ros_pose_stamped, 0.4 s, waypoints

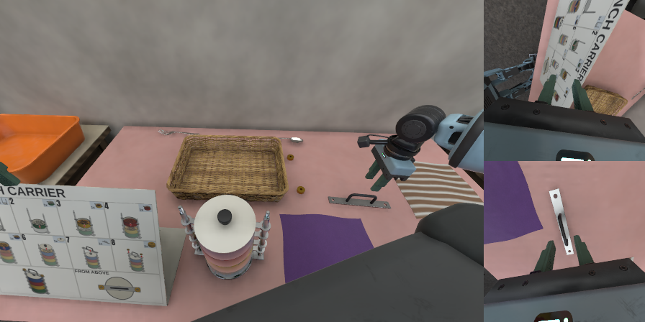R 377 -514 914, 0 1 -100, 91 -42 0, 37. L 439 279 1131, 0 0 -100, 97 -25 0, 32. Base. Head -18 46. Camera 161 -25 1371, 66 -22 -72, -31 -95 0
right_pose: {position: {x: 0.3770, y: -0.5140, z: 0.9142}, orientation: {x: -0.842, y: -0.539, z: -0.003, w: 0.005}}
right_gripper: {position: 0.0367}
left_pose: {position: {x: 0.4395, y: 0.2792, z: 1.1315}, orientation: {x: -0.789, y: -0.614, z: 0.002, w: 0.000}}
left_gripper: {position: 0.0323}
base: {forward: 0.0000, left: 0.0000, turn_left: 0.000}
head: {pan: -0.316, tilt: 0.800}

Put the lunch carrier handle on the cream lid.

right_pose: {position: {x: 0.3702, y: -0.5143, z: 0.8422}, orientation: {x: -0.842, y: -0.539, z: -0.002, w: -0.001}}
left_pose: {position: {x: 0.4395, y: 0.2792, z: 1.1314}, orientation: {x: -0.789, y: -0.614, z: 0.002, w: 0.000}}
base: {forward: 0.0001, left: -0.0001, turn_left: 0.000}
